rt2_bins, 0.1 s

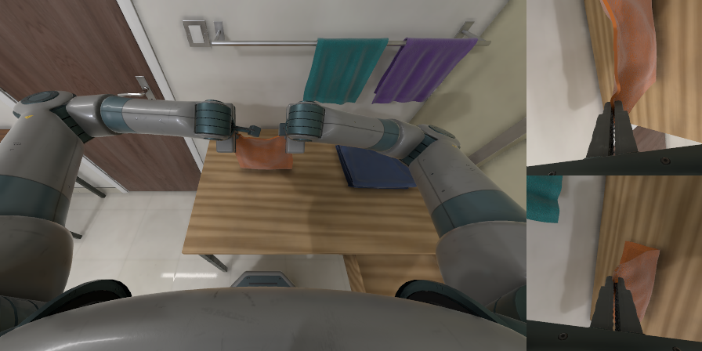R 609 -89 1054, 67 -1 -74, -74 1 -67, 4. L 611 103 1053, 67 -1 -74, -74 0 -67, 3. Base. Head 0 54. Camera 129 0 1483, 58 0 -82, 0 -100 0

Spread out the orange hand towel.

0 121 128 128 127 141 128 255 121 128 128 129 141 128 245 128 128 128 128 128
